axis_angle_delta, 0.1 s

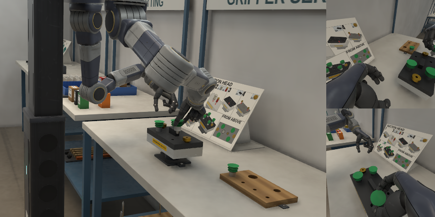R 330 -137 174, -31 41 -86, 80 60 0, 29, tips 15 23 124, 24 68 125, 6 67 125, -10 43 56, -22 42 51. L 420 163 149, -34 -49 -80, -82 58 0, 44, tips 15 -18 124, 23 -76 125, 6 -76 125, -10 -40 66, -22 -39 60. Base. Camera -358 -1336 514, 45 87 -21, 89 -45 6

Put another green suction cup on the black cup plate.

right position: -0.8 1.5 -1.4; rotation: 0.02 0.05 1.00 2.1; gripper: 1.4; thumb: 0.1 1.4 -0.3; index: -0.1 -0.8 -0.2; middle: 0.0 -0.6 -0.2; ring: 0.0 0.0 0.0; little: 0.1 -0.1 0.1
left position: 0.0 0.0 0.0; gripper: 4.4; thumb: 0.0 0.0 0.0; index: 0.1 0.0 -0.1; middle: 0.0 -0.1 0.0; ring: 0.0 0.0 0.0; little: 0.0 0.0 0.0
base: 0.0 0.0 0.0
